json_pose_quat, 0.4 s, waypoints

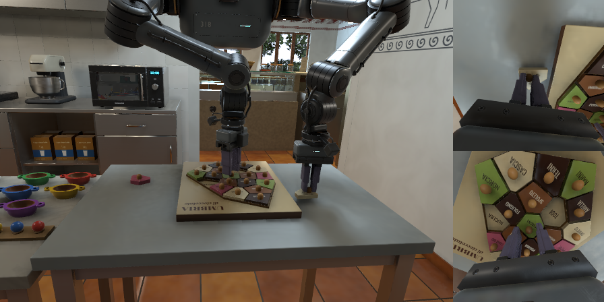R 329 -1 56, 0 0 -100, -75 66 0, 33. L 429 203 41, 0 0 -100, -12 -99 0, 14. Base. Camera 1106 -99 349, -95 10 -29, 10 99 3
{"right": {"position": [0.329, -0.001, 0.056], "rotation": [0.001, 0.415, -0.910, 0.000], "gripper": 0.033}, "left": {"position": [0.429, 0.203, 0.041], "rotation": [0.000, -0.998, 0.060, 0.000], "gripper": 0.014}, "base": [0.000, 0.000, 0.000]}

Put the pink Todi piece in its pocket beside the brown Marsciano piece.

{"right": {"position": [0.321, -0.067, 0.070], "rotation": [0.001, 0.422, -0.906, 0.000]}, "left": {"position": [0.413, 0.131, 0.084], "rotation": [0.000, -0.979, 0.206, -0.001], "gripper": 0.010}}
